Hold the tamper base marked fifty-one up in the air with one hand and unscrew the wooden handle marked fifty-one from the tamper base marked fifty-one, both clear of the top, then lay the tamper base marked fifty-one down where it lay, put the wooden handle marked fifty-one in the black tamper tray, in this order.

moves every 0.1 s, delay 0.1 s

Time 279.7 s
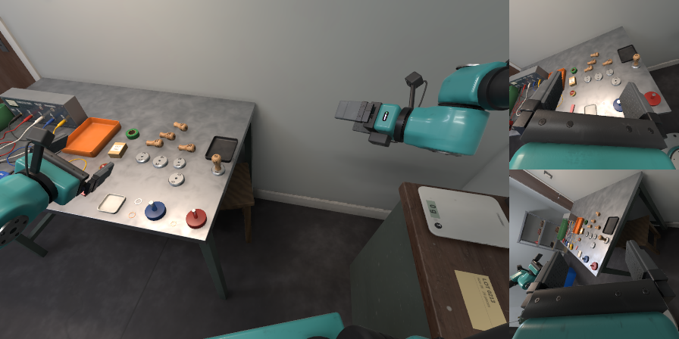C549 R553589370431531565566564539094 L410595345517528595581551470094

hold
R493504503500496498500 L504506501496500498500
R483511507501489495494 L510514503489501494497
R473519512502483491500 L515521505484501493500
R466523515502478488500 L517525505481500496500
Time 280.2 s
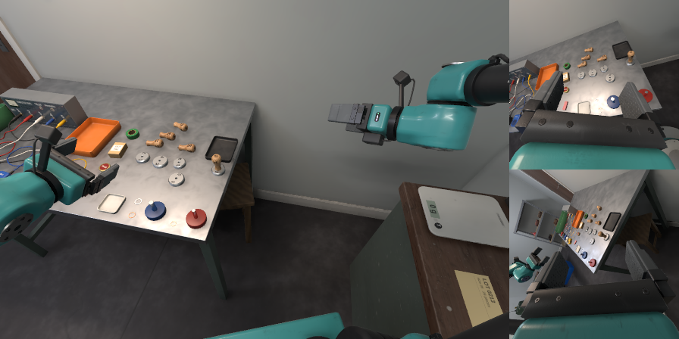C549 R548592372426534558564560547094 L413599346520537591583543465091

R461526517503476487493 L517528505481501503497
R456531519504473486500 L516529507485507520500
R456531518505473486496 L514527507490512531500
R466524515504479489500 L511521505493508524500
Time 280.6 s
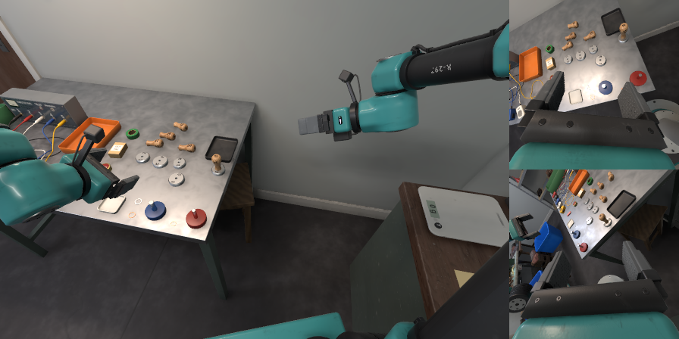C549 R533602379418546534555547569084 L420610348518558579577542452088

R479514509503487493500 L506510504497500511500
R484511506503491495500 L504506506499496504500
R485511506502491495500 L504506506501495503497
R485511507502491495500 L505507505500495503500
